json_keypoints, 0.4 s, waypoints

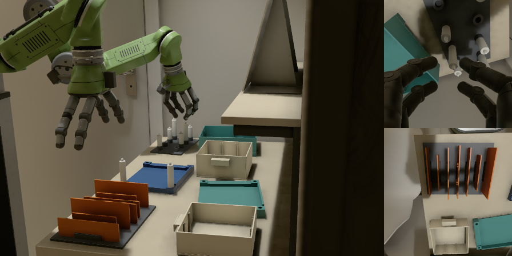R 391 -240 205, 0 0 -100, 0 100 0, 126, tips 18 -101 127, 18 102 129, -18 102 129, -18 -102 129. L 419 375 122, 11 29 -95, -91 41 1, 26, tips 18 21 146, 18 -21 147, -18 -22 147, -18 21 147. Base. Camera 794 -1053 447, -23 94 -25, 97 23 -2
{"right": {"points": [391.5, -240.4, 325.0, 391.4, -313.3, 205.0, 391.4, -167.2, 205.1], "thumb": [18.4, -101.2, 127.0], "index": [18.4, 101.5, 129.1], "middle": [-18.4, 101.5, 129.1], "ring": [-18.4, -101.5, 129.1]}, "left": {"points": [405.0, 340.2, 236.3, 397.7, 384.3, 122.5, 439.9, 365.2, 121.8], "thumb": [18.4, 21.2, 146.3], "index": [18.4, -21.1, 146.9], "middle": [-18.4, -21.6, 146.5], "ring": [-18.4, 21.4, 146.5]}, "base": [0.0, 0.0, 0.000]}

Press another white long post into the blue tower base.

{"right": {"points": [391.2, -240.2, 325.0, 391.2, -313.2, 205.0, 391.2, -167.1, 205.1], "thumb": [18.4, -101.6, 126.5], "index": [18.4, 102.2, 128.3], "middle": [-18.4, 102.2, 128.3], "ring": [-18.4, -102.2, 128.3]}, "left": {"points": [408.5, 374.2, 227.7, 402.5, 421.6, 115.3, 445.3, 404.8, 115.3], "thumb": [18.4, 21.5, 146.4], "index": [18.4, -21.3, 146.1], "middle": [-18.4, -21.7, 146.5], "ring": [-18.4, 21.5, 146.5]}}
